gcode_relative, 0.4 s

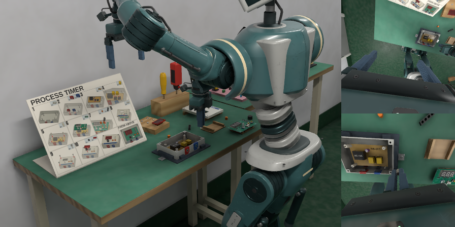R 344 -23 88, 0 -1 -100, 28 -96 0, 8. L 321 345 438, 0 0 -100, 0 -100 0, 110. Base. Camera -751 1198 818, 67 -64 -38, -71 -71 -4

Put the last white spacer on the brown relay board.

T1 G91 G1 X-7.6 Y37.2 Z-16.8 A-0.1 B-0.4 C11.5 S0.5
